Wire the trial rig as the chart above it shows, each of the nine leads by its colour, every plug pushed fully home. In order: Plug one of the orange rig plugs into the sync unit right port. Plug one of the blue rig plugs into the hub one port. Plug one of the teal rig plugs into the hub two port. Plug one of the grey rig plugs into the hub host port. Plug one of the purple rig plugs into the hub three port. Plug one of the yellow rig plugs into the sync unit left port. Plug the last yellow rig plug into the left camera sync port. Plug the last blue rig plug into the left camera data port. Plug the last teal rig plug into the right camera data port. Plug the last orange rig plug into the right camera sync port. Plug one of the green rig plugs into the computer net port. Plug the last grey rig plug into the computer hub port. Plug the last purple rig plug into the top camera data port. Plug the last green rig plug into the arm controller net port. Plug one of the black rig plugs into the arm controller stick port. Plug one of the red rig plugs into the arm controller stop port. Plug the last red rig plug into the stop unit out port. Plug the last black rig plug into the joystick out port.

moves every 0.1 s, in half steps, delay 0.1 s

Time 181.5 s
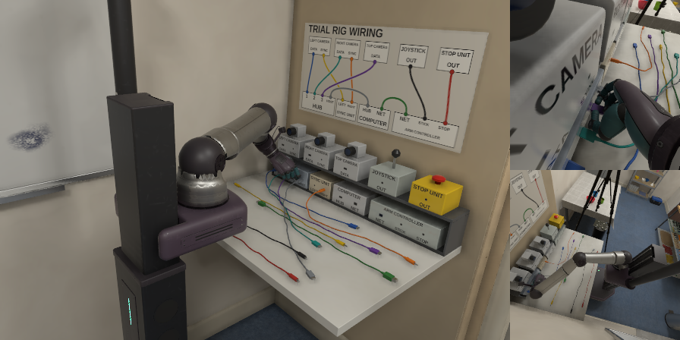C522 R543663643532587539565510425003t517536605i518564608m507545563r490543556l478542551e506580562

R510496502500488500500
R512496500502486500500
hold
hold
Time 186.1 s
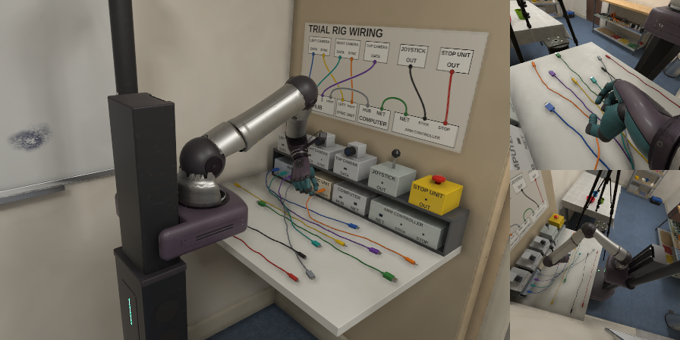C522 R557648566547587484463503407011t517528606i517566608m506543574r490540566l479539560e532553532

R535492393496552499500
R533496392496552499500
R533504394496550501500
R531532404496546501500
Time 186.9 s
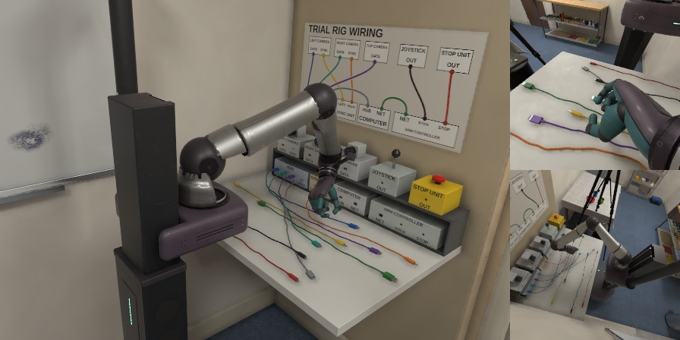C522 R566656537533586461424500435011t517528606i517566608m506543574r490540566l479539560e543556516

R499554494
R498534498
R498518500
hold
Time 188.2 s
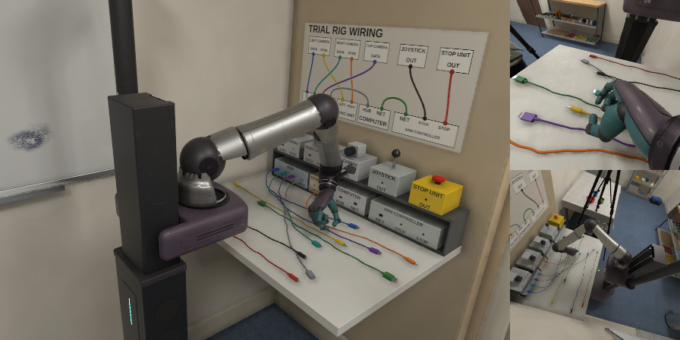C522 R567665536533586460423500436011t517528606i517566608m506543574r490540566l479539560e545563517

R528524461500504500500
R531530457
R525530464
R517530475
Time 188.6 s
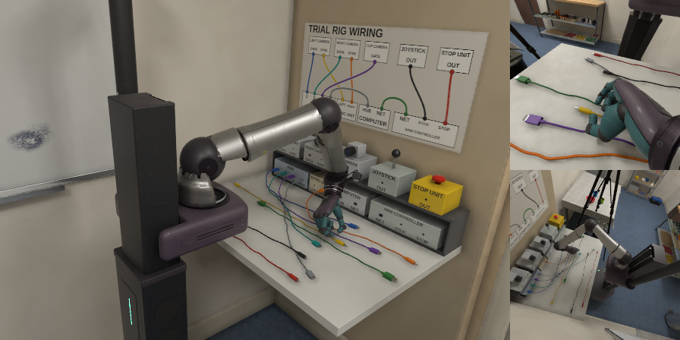C522 R571669530532586460422500437011t517528606i517566608m506543574r490540566l479539560e547565515

R509528485
R504524493
R501518496
R500514498
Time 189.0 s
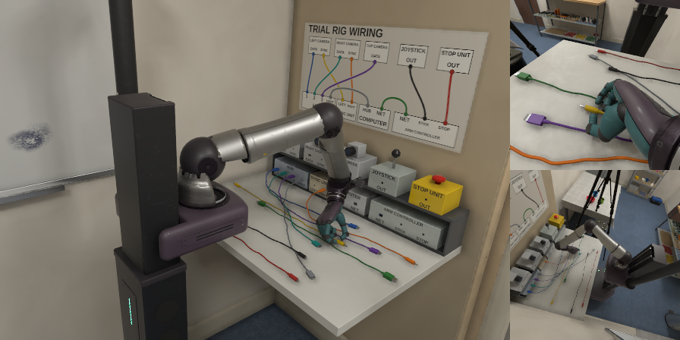C522 R573673528532586460422500437011t517528606i517566608m506543574r490540566l479539560e548568514

hold
hold
hold
Rt500505500i501495500
R500502498
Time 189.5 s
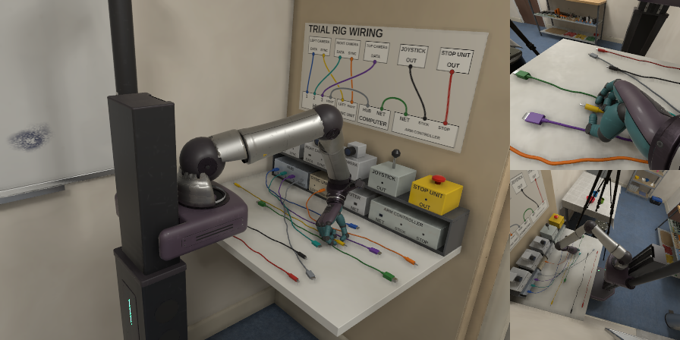C522 R573674528532586460422499437012t518528606i517566608m506543574r490540566l479539560e548569514

Ri501495500
Ri500495500
Ri500495500
Rt499502500i500494500
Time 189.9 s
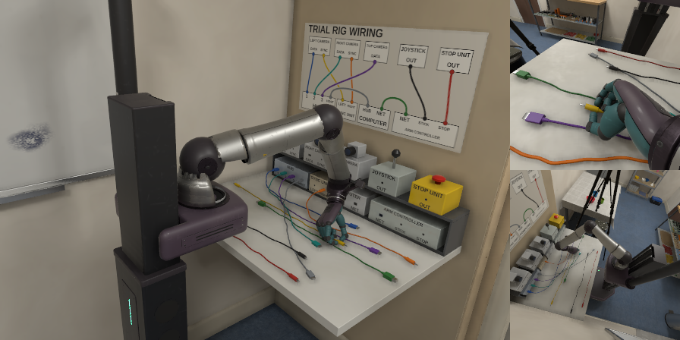C522 R573674528532586460422499437005t518532607i518561608m506543574r490540566l479539560e548569514

Rt500503500i501494500
Rt500504500i501494499
Rt500500499i501498498
Rt500503498i501495497m500500499r500500499l500501499
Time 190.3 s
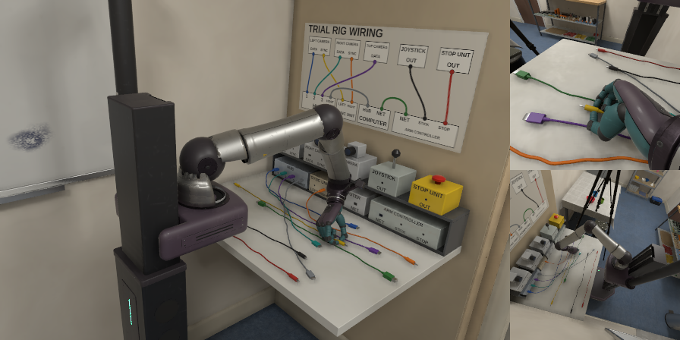C522 R573674528532586460422499437001t518534607i519557609m506543574r490540566l479539560e548569514

Rt500506497i501493496m500500497r500500497l501500497
Rt501507497
Rm500500497r500500497l501500497
Ri501493497m500500497r500500497l501500497
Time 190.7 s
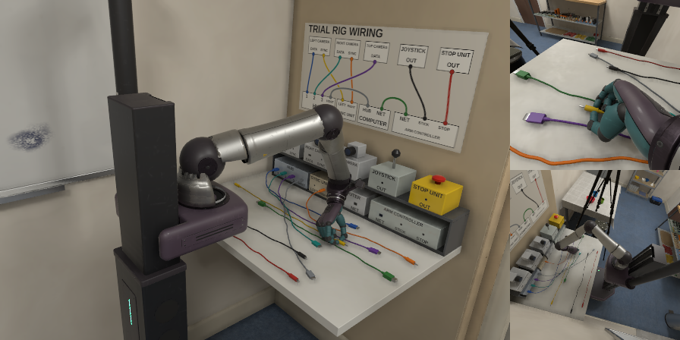C522 R573674528532586460422499437000t518534606i519555608m506543571r490540564l479539557e548569514

Rm500500497
Rm500500497r500500497l500500498
R498500500t501509496i502491495m500500497r500500497l500500498
R498490502t501516491i503485490l500501498
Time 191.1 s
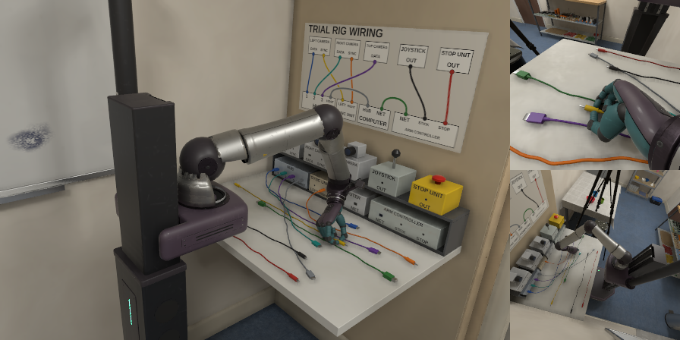C522 R573674528532586460422499437000t518534606i519555608m506543567r490540561l479539554e548569514

R495478503t503524485i505478484m500501498r500501498
R493460507t503524484i505478483m500501498l500501499
R488444510t502521487i504481486m500501498r500501498l500501499
R485424515t502516490i504484489m500500497r500501497l500501498
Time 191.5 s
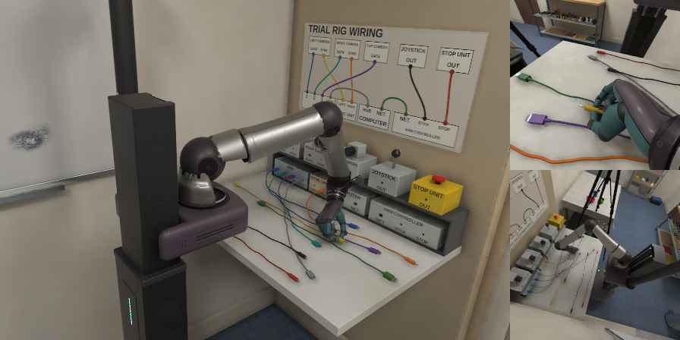C522 R572671529532586460422500437000t518535607i519555609m506544565r490541558l479540553e548567514

R482404521t501512494i503488493m500501497
R477384526l500501499
R471374533500496500500m500501500r499502499
R462386546500482500500
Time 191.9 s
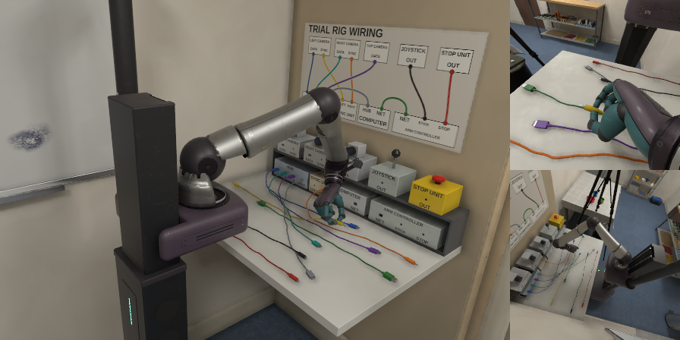C522 R569655532532586460422500437000t518535607i518555609m506545562r491541556l478541551e545558513

R456408559500470500500t501514492i503486491
R452442566500458500500t502517490i504484489
R452470566500452500500t501513493i503488492
R455492564500450500500t501512493
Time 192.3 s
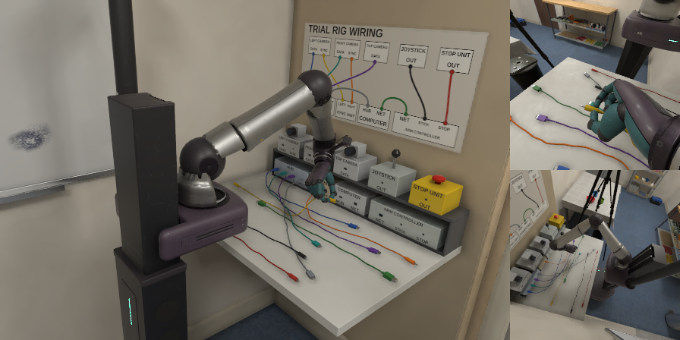C522 R563642542538586466433500425001t518535607i519555609m506546562r490543555l478542551e538547515

R457502563500450500500
R457506561500450500500
R459508561500448500500
R457508561500448500500
